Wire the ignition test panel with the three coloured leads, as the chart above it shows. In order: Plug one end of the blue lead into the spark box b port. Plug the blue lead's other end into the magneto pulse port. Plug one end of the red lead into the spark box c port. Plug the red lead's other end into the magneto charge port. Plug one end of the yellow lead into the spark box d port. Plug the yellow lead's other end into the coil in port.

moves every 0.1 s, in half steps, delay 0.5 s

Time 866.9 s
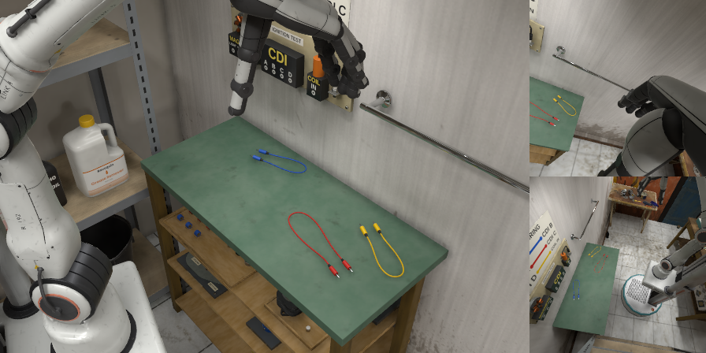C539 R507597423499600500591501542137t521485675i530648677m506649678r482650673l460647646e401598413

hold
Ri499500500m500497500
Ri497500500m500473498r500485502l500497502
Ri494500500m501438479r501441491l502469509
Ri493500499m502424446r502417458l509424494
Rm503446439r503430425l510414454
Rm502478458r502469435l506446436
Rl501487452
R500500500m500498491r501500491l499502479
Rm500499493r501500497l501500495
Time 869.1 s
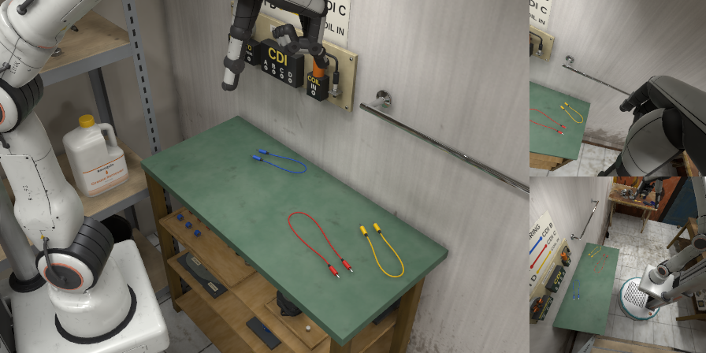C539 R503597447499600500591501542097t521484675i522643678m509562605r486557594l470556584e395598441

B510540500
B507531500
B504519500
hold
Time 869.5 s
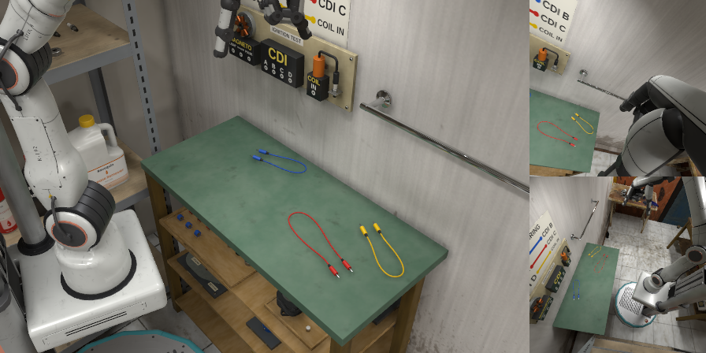C539 R497597475499600500591501541097t521484675i522643678m509562605r486557594l470556584e390598468

hold
R502502496i500501500 B500500500
R505520514503496503500t500506501i500496500
R508542533504492507500t500511501i500490500
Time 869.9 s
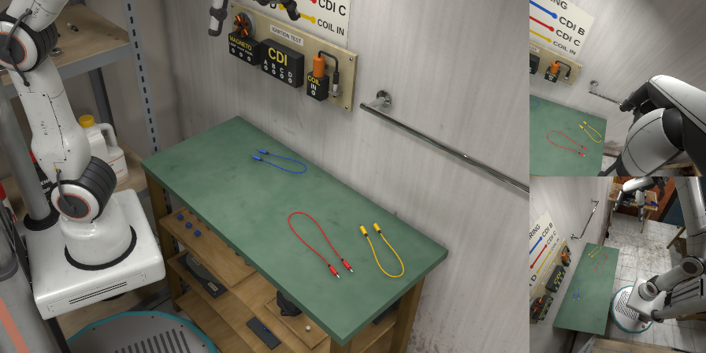C539 R494597491500600499591501541097t521484675i522643678m509562605r486557594l470556584e387598482

R514568546505488512500t500514501i500488500
R518584554508486515500t500513500i500489499
R519596564509484513500t500513500i500488500
R517606571511484512500t500513500i500488500
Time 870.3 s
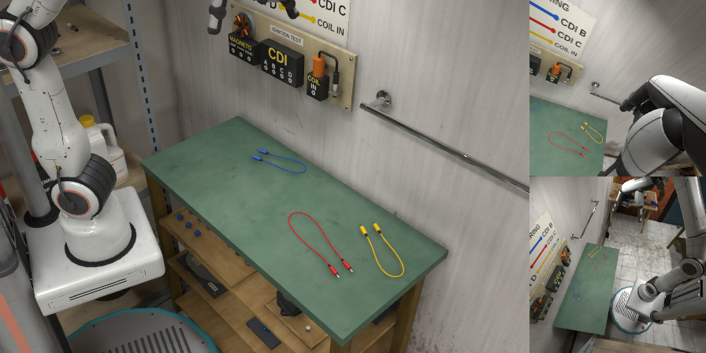C539 R494597492499600500591501542097t521484675i522643678m509562605r486557594l470556584e387598482

R512608572512486508500t500513500i500487499
R510610571514488507500t500512500i500488493
R508608570512488505500t500509498i500488486
R505608570511488504500t500509492i501488480
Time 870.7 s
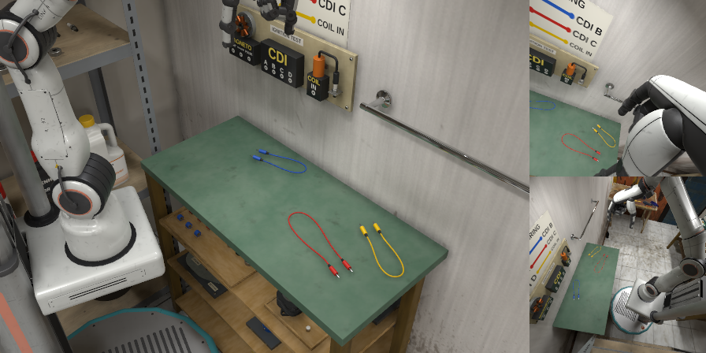C539 R497613503490599503586507550072t522502677i522628678m509562605r486557594l470556584e387598482

R504608571511490501500t501510484i502489486
R504608571511490501500t500507486i502490493
R503608570511490501500i501490499
R503610570510492499500t501506492i501495500
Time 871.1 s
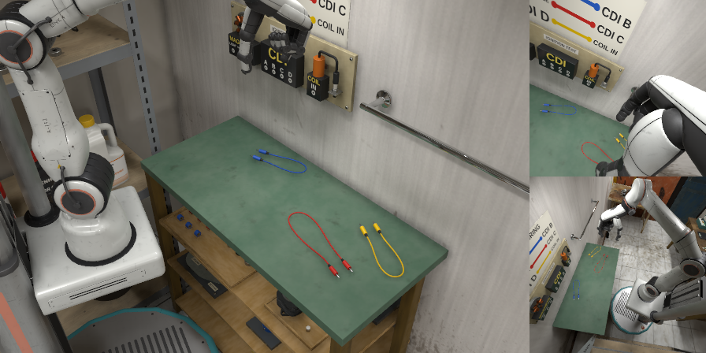C539 R499636519482598509580509560048t522517676i522610673m509562605r486557594l470556584e388598481

R501608571511494498500t502511494i500495500
R501610574511494498500t502511496
R501606571509494498500t501508499i500497500
R500608572506494498500t500503500
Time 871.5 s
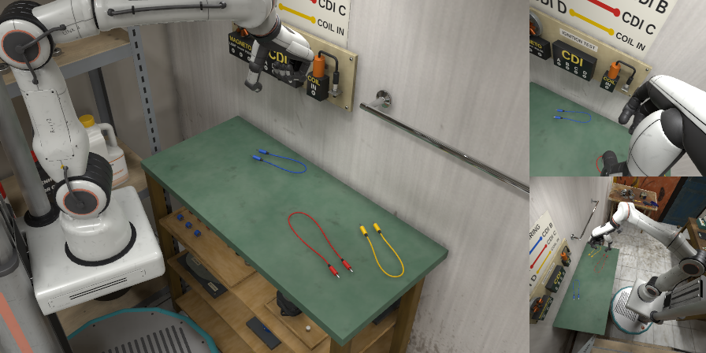C539 R500663537477596514573507568028t522529660i524594656m509562605r486557594l470556584e392598481

R499608575506494498500t500501500
R499604575505494496500t500502500
R499606578503494497500t500499500
R499604578503494497500t501503498i501495498m500500499r500500498l500500499
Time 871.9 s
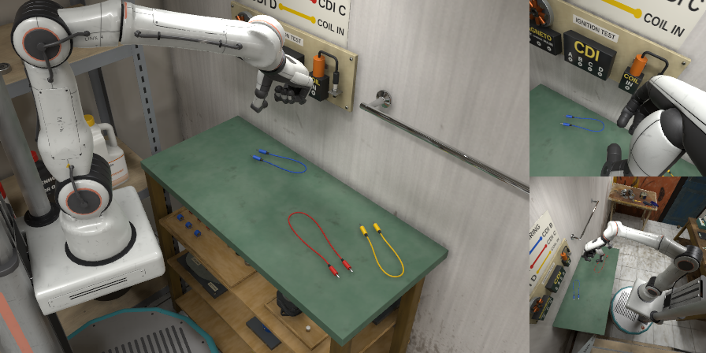C539 R500684551476595518569504572015t524540655i525590657m509562605r486557594l470556584e401598484

R500602579502492499500t500502500i500499500m500500501r499500500l500499500
R502600584500492497500t500503499i500497499m500500499r499500500
R503598588499490498500t500501501i500501501m500500501r500500501l500500501
R503592585497488500500i500501500
